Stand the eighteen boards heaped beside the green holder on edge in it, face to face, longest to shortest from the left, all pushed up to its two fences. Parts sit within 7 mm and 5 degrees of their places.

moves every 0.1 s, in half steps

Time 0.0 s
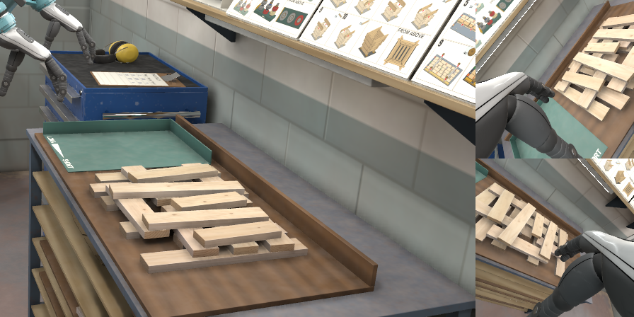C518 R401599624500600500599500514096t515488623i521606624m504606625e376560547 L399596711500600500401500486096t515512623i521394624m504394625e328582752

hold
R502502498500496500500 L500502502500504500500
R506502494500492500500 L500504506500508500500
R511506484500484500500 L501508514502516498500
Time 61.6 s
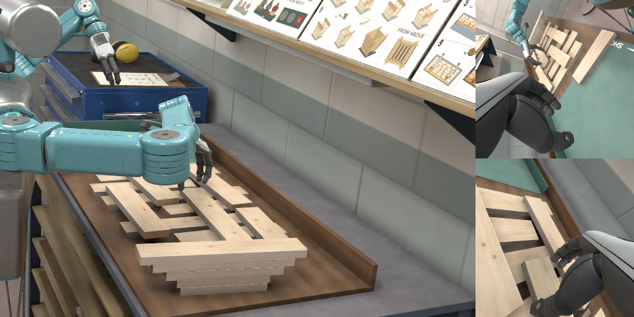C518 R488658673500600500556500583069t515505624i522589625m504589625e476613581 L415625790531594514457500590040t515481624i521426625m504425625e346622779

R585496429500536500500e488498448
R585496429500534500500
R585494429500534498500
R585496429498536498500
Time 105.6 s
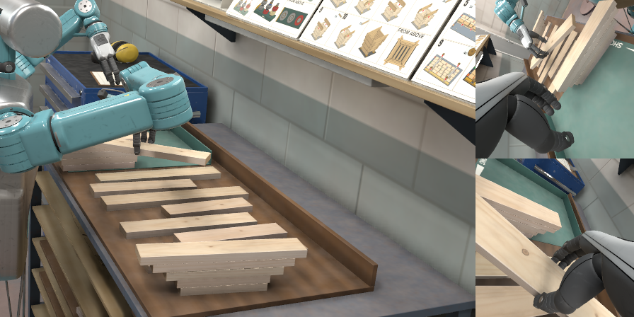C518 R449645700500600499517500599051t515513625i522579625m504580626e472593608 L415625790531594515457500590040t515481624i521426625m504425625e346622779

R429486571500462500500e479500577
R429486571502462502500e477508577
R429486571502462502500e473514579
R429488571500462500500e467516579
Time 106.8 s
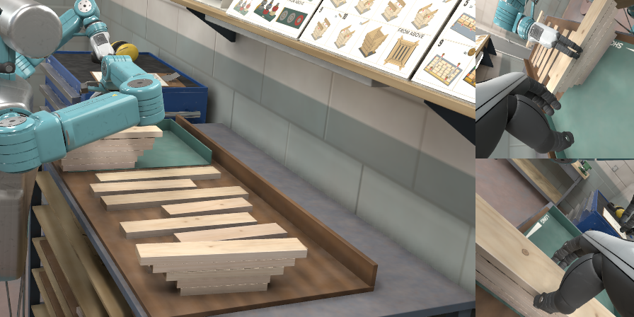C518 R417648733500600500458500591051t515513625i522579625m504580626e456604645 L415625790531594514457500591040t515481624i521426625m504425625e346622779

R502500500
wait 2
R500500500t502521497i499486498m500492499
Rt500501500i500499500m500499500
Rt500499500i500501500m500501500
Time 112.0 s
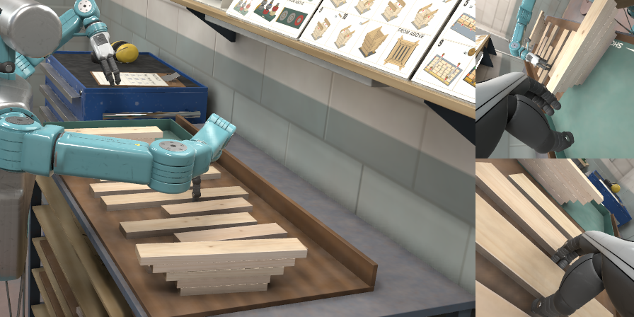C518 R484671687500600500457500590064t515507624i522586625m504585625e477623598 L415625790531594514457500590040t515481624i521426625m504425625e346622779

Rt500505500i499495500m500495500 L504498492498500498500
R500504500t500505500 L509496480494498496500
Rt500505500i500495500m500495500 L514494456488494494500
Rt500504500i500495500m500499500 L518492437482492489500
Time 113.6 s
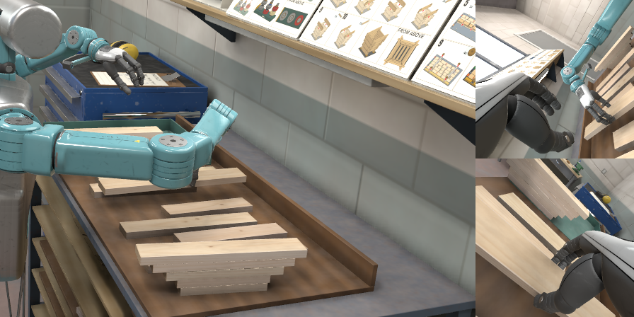C518 R481658691494599509455490589051t515514624i520580625m504580625e477621599 L440614729561576478450559563040t515481624i521426625m504425625e340625779

R468438549529492519500e497504518 L517490477492498494500
R464444553531492519500
R462448553531492521500
R464450553533490521500
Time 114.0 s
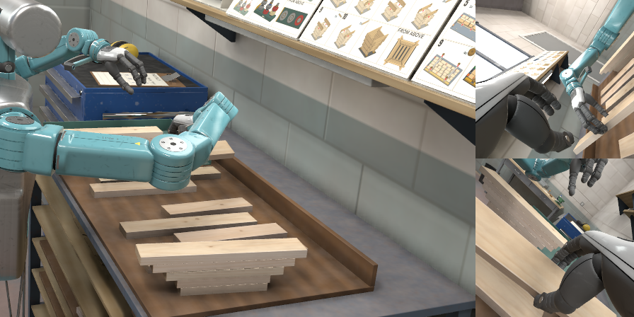C518 R473646703479593530453464580051t515514625i520580625m504580625e476623604 L441613727563574476451562561040t515481624i521426625m504425625e342626779

R466450553533490521500
R464448553531492521500
R464450555531492521500e489524540
R464452555533490521500e486524544
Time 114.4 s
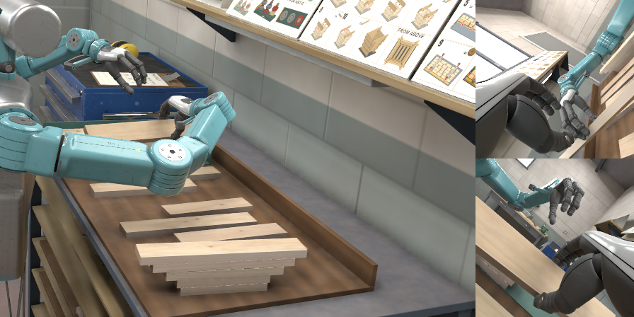C518 R465635715463579548455439566051t515513625i521580625m504580625e475629612 L441613727563574476451562561040t515481624i521426625m504425625e342626779

R466452553531492521500
R466454549529492519500
R473464539523494515500
R483478525516496511500
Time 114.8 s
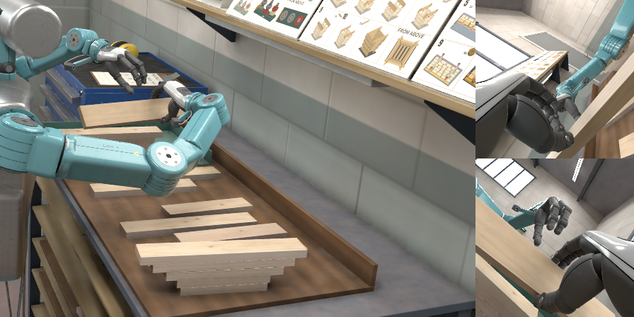C518 R458626725452564560460423550051t515513625i521580625m504580625e471634622 L441613727563574476451562561040t515481624i521426625m504425625e342626779

R492488512
hold
R500498500502500500500t504540488i500474494m500485496
hold
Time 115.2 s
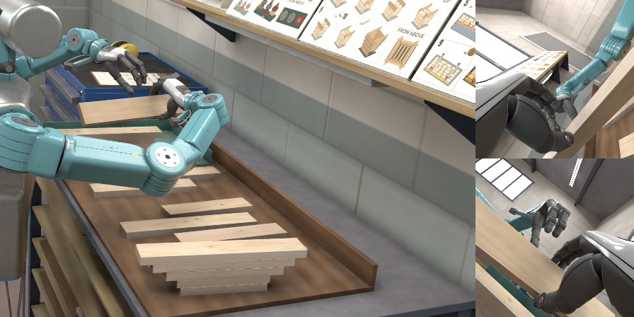C518 R458625726450561561461421548051t515513625i521580625m504580625e470635624 L441613727563574476451562561040t515481624i521426625m504425625e342626779

hold
R500500500 L504510494t500496500i500504500m500504500
L510520488502500500500m500505500
L517534483t500496500i500504500
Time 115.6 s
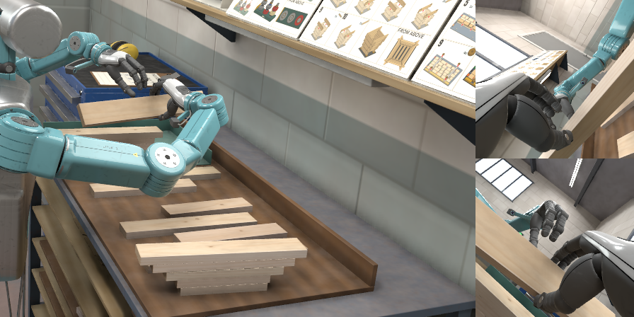C518 R458625726450561561461421548051t515513625i521580625m504580625e470635624 L443616725563574477451561562034t516478624i521429625m504429625e343627779

L521544479502500498500t500496500i500504500m500505500
L519538481i500504500m500505500
L513526484t499497500i500504500m500505500
L506514492t499496500i500504500m500505500
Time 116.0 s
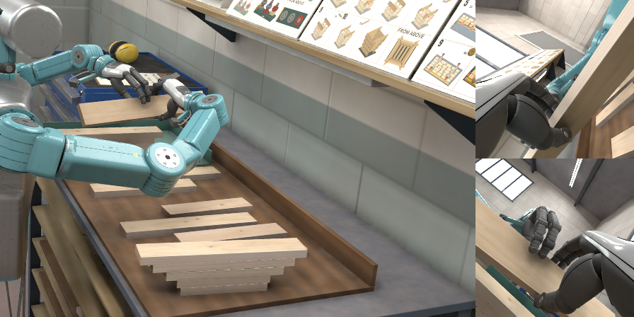C518 R458625726450561561461421548051t515513625i521580625m504580625e470635624 L446623722564574477451561562025t515474624i521434625m504435625e346630779

Li500504500m500505500
L500498500500502500500t500496500i500504500m500505500
Lt500496500i500504500m500505500
Lt500496500i500504500m500505500
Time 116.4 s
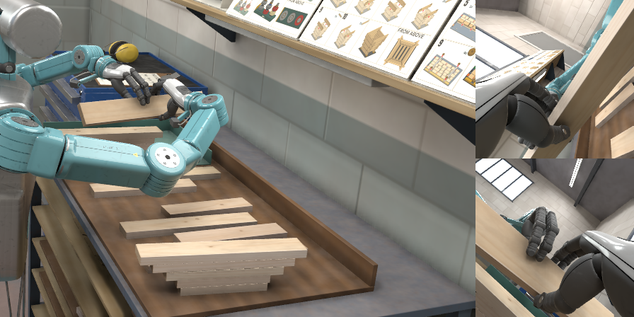C518 R458625726450561561461421548051t515513625i521580625m504580625e470635624 L446623722564574477452561562016t515470624i521439625m504441625e347631779

L500500500t500501500i500504500m500502500
Li500504500m500499500
Li500505500
Li500503500
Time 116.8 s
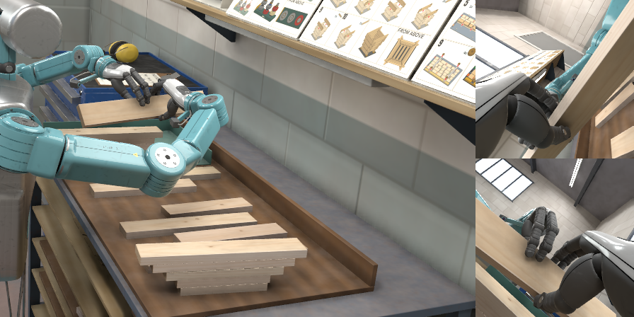C518 R458625726450561561461421548051t515513625i521580625m504580625e470635624 L446623722564574477452561562016t515472624i521443626m504440626e347631779

Rt502521496i499487498m500492498 Lt501492499i500503499m500504499
Rt500501500i500501500m500500501 Lt501484496i500506497m500506498
R500498498t500499500m500501500 Lt502480494i499509495m500507497
Rt500499500i500502500m500502500 Lt501483495i499510496
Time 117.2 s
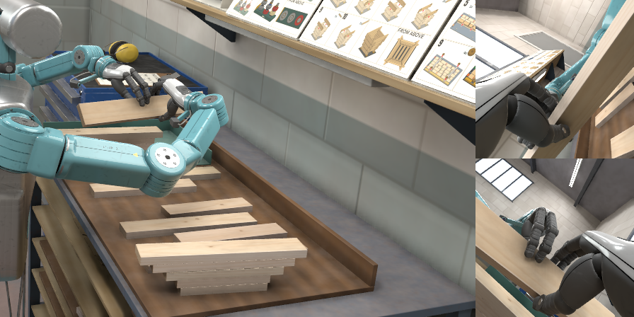C518 R458625726450561561461421548056t515510625i521581625m504581626e470635624 L446623722564574477452561562012t515469624i521443625m504442625e347631779

R511492486498500500500t500499500i500502500m500502500 Lt501483495i499511496m500507498
R527480467496500498500t500499500i500503500m500503500
R542480442494502496500t500492500i500508500m500508500 L500494502
R547492420488504494500t500494500i500507500e525482429 L498488506502500500500
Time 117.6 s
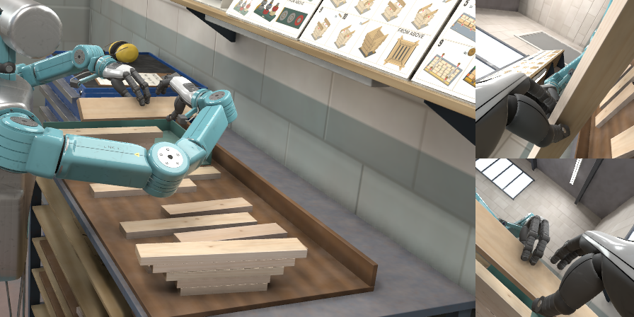C518 R464622717452564560460424551066t515506625i521587625m504587625e472633619 L446623722564574477452561563012t515470624i521443625m504443626e347631779

R545510408484504491500t500496500i500503500m500503500e525484417 L491480522506500502500
R542522405482504489500e517490415 L482476545510502506500
R538532405482504489500t500501500e511494416 L473490569512506510500
R537532407482504489500 L467516585516508511500
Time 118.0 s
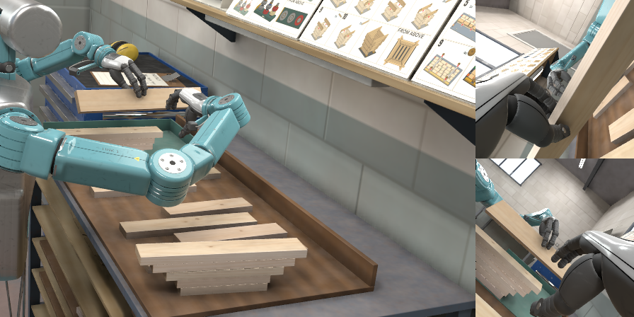C518 R473627697460575553457434561069t515505625i521588625m504588625e476631601 L442620733559578481451554568012t515470624i521443625m504443626e343627779

R537532407480506489500 L463538593518508511500
R537532407480506487500 L462546597520508513500
R535532407480504487500 L462546599520506513500
R537532407480504489500e492486434 L462546599520506513500
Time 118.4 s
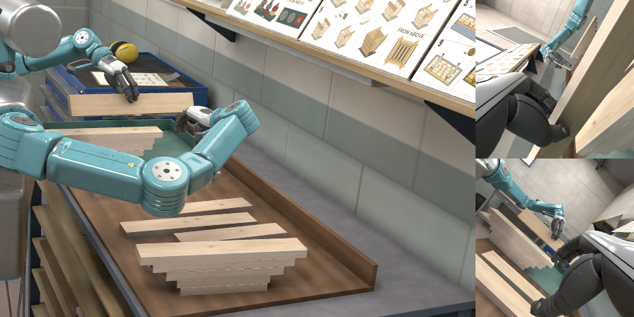C518 R481635676469585543455447572068t515505625i521588625m504588625e476630585 L434630754552585489451540577012t515470624i521443625m504443626e334624778

R537532407480504489500e490484436 L462546597519508515500
R537532407480506489500e488488440 L462546597519508515500
R535534409480506489500e486490445 L462548597519506515500
R535534409480504487500e484490449 L460548597519506515500
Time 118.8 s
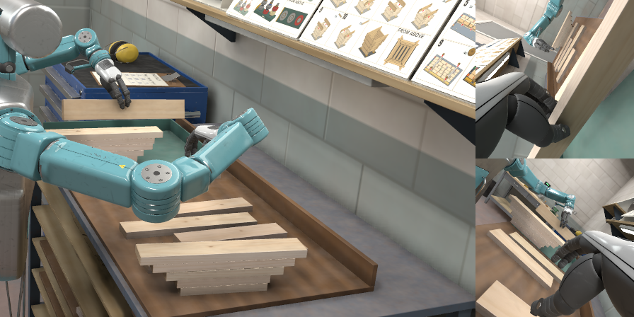C518 R490642656478592532454461580068t515505625i521588625m504588625e473627571 L425640775543590498452525584012t515470624i521443625m504443626e332623777

R535532407480504487500e484490453 L462548597521508515500
R537534407480506489500e482490453 L462548597522508513500
R537534409480506489500 L464548595520506513500
R537532409480504489500 L465546593519506515500
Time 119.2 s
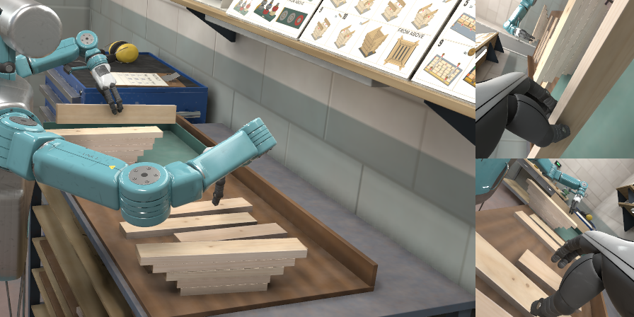C518 R498649636487597520455477586068t515505625i521588625m504588625e469625561 L417649795536593508456509589012t515470624i521443625m504443626e336626778

R537532409480504489500 L469546577516506513500
R537534407480506487500 L478546555512504508500
R535534409482506487500 L487536532508502506500
R533532413482506489500 L496518512t500483494m501507496
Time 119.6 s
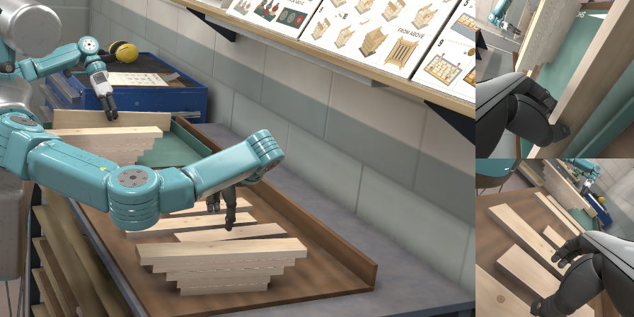C518 R506657616496600507457492590068t515505625i521588625m504588625e465625554 L413658806531594514458501591012t515470624i521443625m504443626e341629778

R529526429484504491500 L500504502
R520518451488502494500e492490488 L500500500502498500500
R511510472
hold
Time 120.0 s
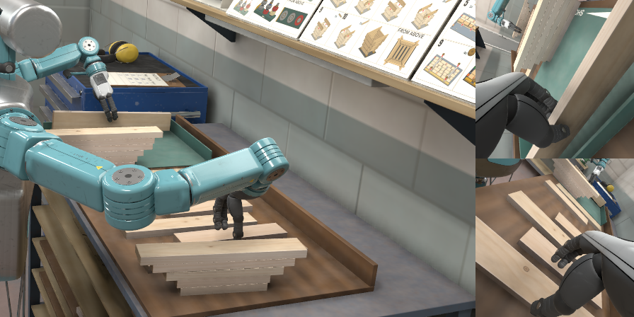C518 R510660606500600501458499591068t515505625i521588625m504588625e463624551 L413658806531594515457500590012t515470624i521443625m504443625e340629778

hold
hold
hold
R510508504 L502504502
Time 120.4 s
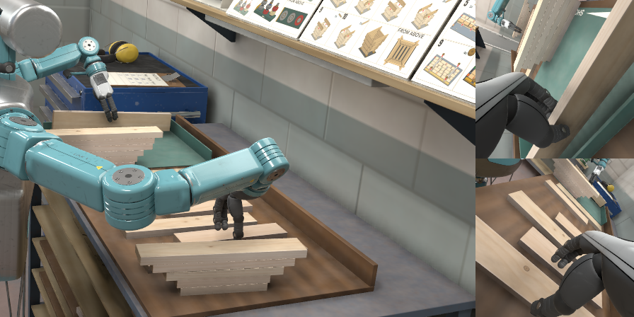C518 R510660606500600500458500591068t515505625i521588625m504588625e463624551 L413658806531594515457500590012t515470624i521443625m504443625e340629778

R522520511 L504512504500502496500
R533538517 L506520506500502494500e498500500
R537550517 L508524508502502494500
R526544513 L510516508
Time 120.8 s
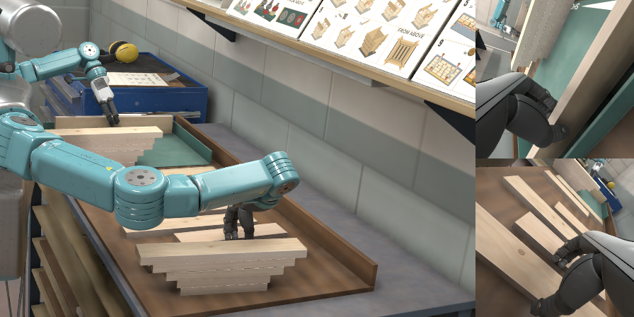C518 R516668610499600500458499591068t515505625i521588625m504588625e467626558 L415662808534593515459501591012t515470624i521443625m504443625e340629778

R512530506 L512510506
L510504504
R502504500 L508502502
hold
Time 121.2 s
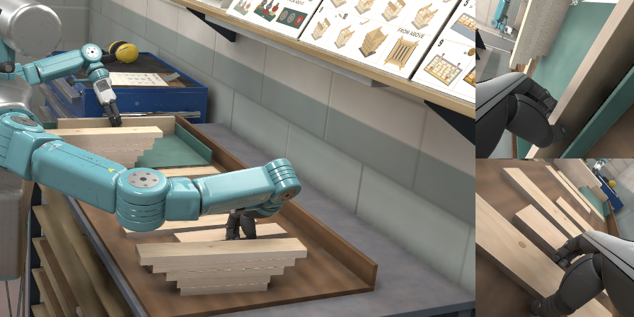C518 R517671610500600500458499591068t515505625i521588625m504588625e468627560 L416663808534593515459501591012t515470624i521443625m504443625e343631778

hold
R500500500
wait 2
Rt500504500i500495500m500495500 L502500504t500491498i500505498m500504498
R500502500 L502496506t499500500i500501500m500501500
Rt500504500i500495500m500495500 L502494502510496502500t500501500i500499500m500499500
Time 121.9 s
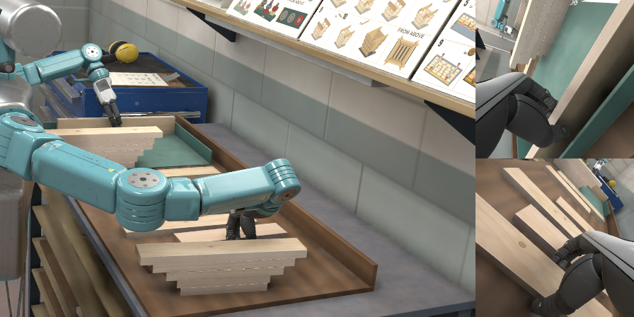C518 R517671610500600500458500591062t515508625i521585625m504585625e468628560 L416663809534593515459500591013t516471624i521443625m504442625e343631778

R502502500t500504500i500495500m500495500 L504494498520490509500t499501500i500498500m500498500
Rt500504500i500495500m500495500 L502494492528488513500t500501500i500498500m500498500
R500500500t500504500i499500500m500495500 L502494490529486515500t500502500i500497500m500497500
Rt500506500i500496500m500498500 L502494490531486515500t500508500i500490500m500489500
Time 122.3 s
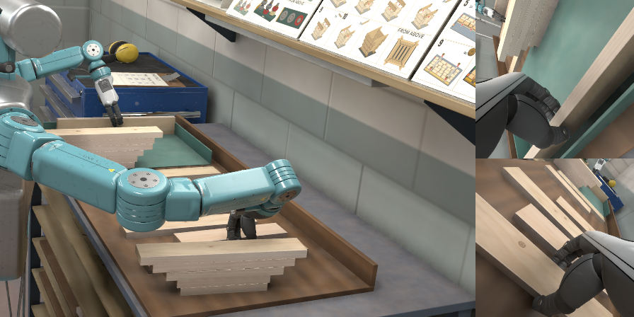C518 R517671610500600500458499591055t515510625i521581625m504580626e468628560 L417662809524591534452480586018t515473624i521440625m504440626e339628778

Rt501521497i500487498m500494498 L502492490531486515500t500514500i500484500m500484500
Rt503535492i500477496m500489497 L502492490531486517500t500517500i500481500m500483500
Rt503539490i499475495m500487497 L502494490531484517500t500515500i500483500m500484500
Rt503540489i499473494m500484496 L502498490531486517500t500508500
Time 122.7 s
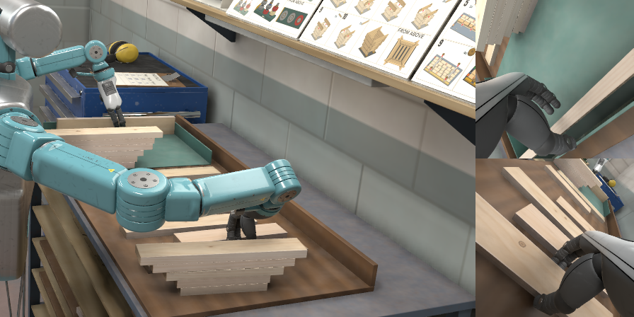C518 R517671610500600500458500591052t515513624i521579625m504580625e468628560 L416660807509582557447455572054t515490625i521420625m504421626e338626778

L500500492531486515500t500502500
R500496500 L500508498531486515500
R500490502 L498512502531486515500
R493464514502500500500 L498514502524490513500
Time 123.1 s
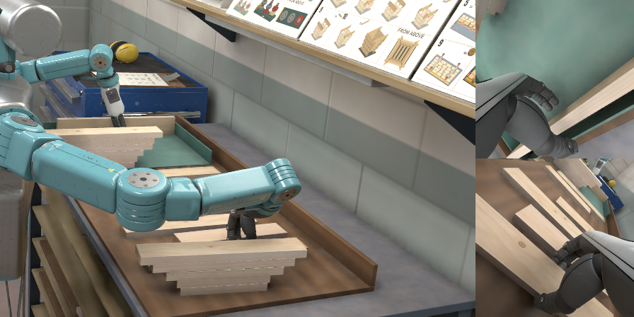C518 R517671610500600500458500591051t515513625i521579625m504580625e468627560 L416660807493566575447434554062t515492625i521415625m504415626e341628778

R485440529506500502500 L496510504516494511500
R472436555510498506500 L494508506508496506500
R461450577514496509500 L494506508
R455464590516494511500e507498516 L493504518
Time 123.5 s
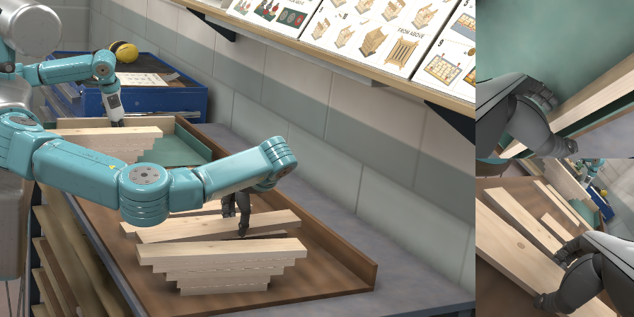C518 R512659621496600507457492590051t515513625i521579625m504579625e469626561 L415662809487560579449428547062t515492625i521415625m504415626e343629778

R450470594516494511500 L495502526
R450470596518494511500 L495502526
R453472592518496511500 L495500526
R461478575514496511500 L495500522
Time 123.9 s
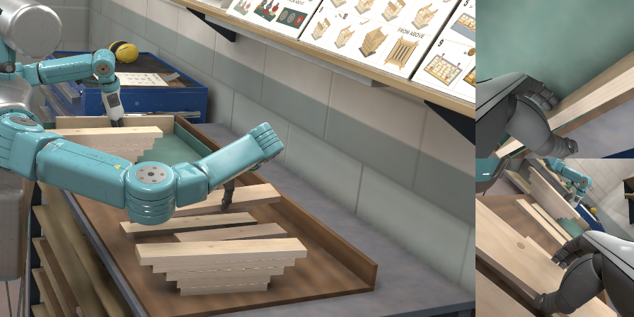C518 R501653642489598518455478587051t515513625i521579625m504579625e471627567 L413662814488560579449428547062t515492625i521415625m504415626e342629778

R472484555510498508500 L497500518
R485492529506498504500
L500500504
Lm499501499
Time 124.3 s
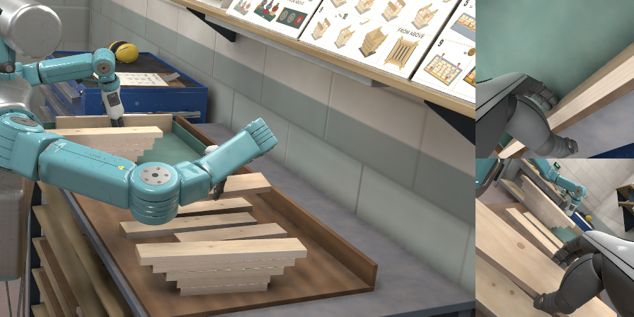C518 R497651649485596522454473585051t515513625i521579625m504579625e472628570 L413662816488561579449428547063t515492625i521415625m505414626e342629778

Rt505540488
hold
R498498506 L500490490498500500500t500494500m500500501
R491494518502500502500 L503472470494500496500t500489500m500500501
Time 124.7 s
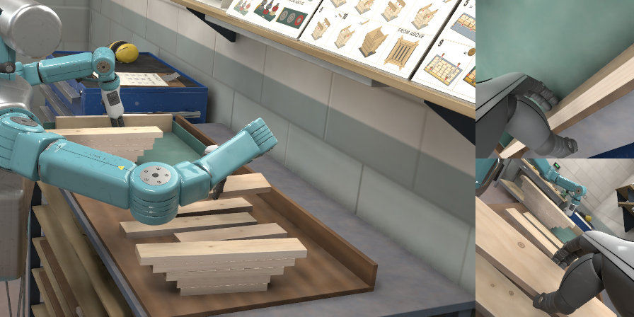C518 R497650650485596523454473585051t516513624i521579625m504579625e472628570 L413661815488562578449429548060t515489625i521415625m504414625e342629778

R481488537508498504500e505498514 L506460454488500490500t500497500i500503500m500501500
R468482559512496506500e507500524 L504458446479502485500t500494499i500508500m500505499
R461478577514496509500e511506538 L504460444473502481500t500498500i500505500m500505500
R457476586514496511500e510510546 L502460444471502479500t500497500i500505500m500509500
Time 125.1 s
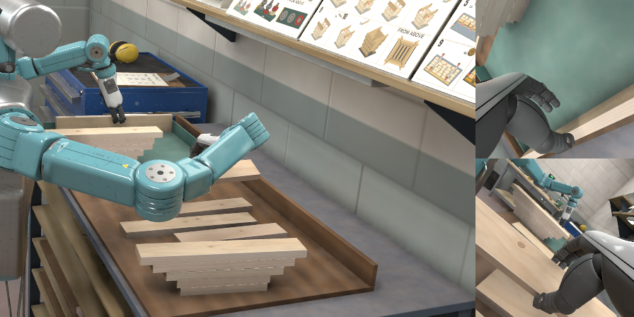C518 R490646664479593530454463581051t516513624i521579625m504579625e474628575 L415652803497574568442444559048t515483624i521421625m504418625e340626778

R455476588516496511500e510510550 L502460442469502479500t500498500i500505500m500505500
R455474588516496509500e508510552 L502460440469504477500m500505500
R455474588516496509500e506510556 L504460440469504477500t500497500i500502500m500501500
R455474590516496511500e504510560 L506462440467502477500t500490498i500505499m500503499
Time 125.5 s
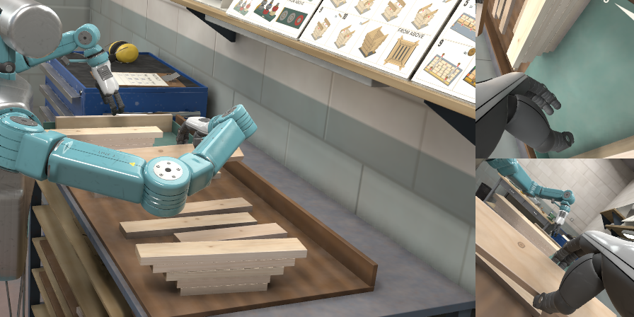C518 R480641684472587539454452574051t516513624i521579625m504579625e476630587 L416644789512586550436468570041t515480624i521425625m504424625e334622778

R455476590516496511500e502510564 L508462440467502477500t500499500i500501500m500501500
R455476588516496511500e500510566 L510462440469502477500t500502500m500502500
R455474588518496511500t503540489m501485497e496510568 L512460440469504477500
R455476588518496509500e491508572 L516460441467504477500
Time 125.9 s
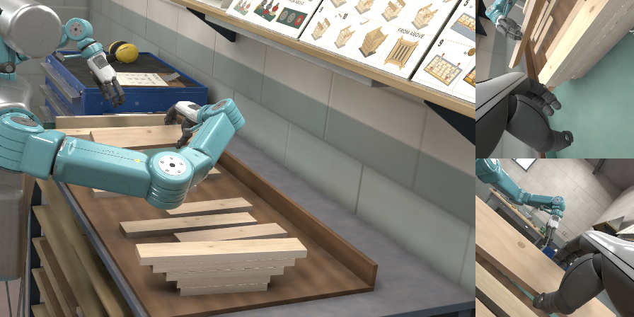C518 R470636703464580548456440566051t516513624i521579625m504579625e476632601 L419636776527592529434496575039t515480624i521426625m504426625e328618776

R455476588516496509500e487506576 L520460443467504477500
R455476588516496511500e483506577 L522458443469502477500
R455476590516496511500 L524458441469502477500
R455476590516496509500 L528456441469504477500
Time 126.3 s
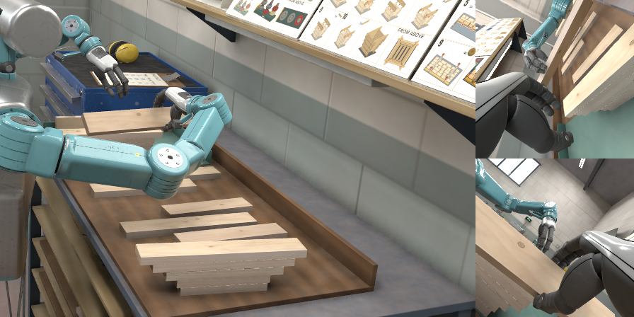C518 R460630723457571555458430557051t515513624i521579625m505579625e472633618 L424627762543590507437524574039t515480624i521426625m504426625e326616775

R455476586516496509500 L528456441469504477500
R457478582516496509500e463492579 L528458441469504477500
R465482569512498508500e470482563 L528460441469502477500
R476486547508498506500e478480541 L528460443469502479500
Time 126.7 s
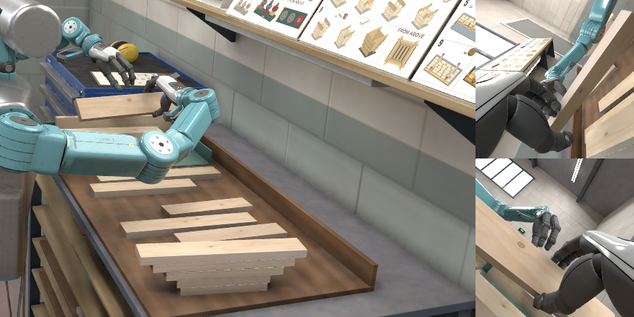C518 R452626739451563560461422549051t515513624i521579625m505579625e465632635 L431618749557581486445550567039t515480624i521426625m504426625e326616775

R487492526506500502500e489486522 L524466451475502481500
R496496510 L517476465483502485500
L509488480490502492500
hold
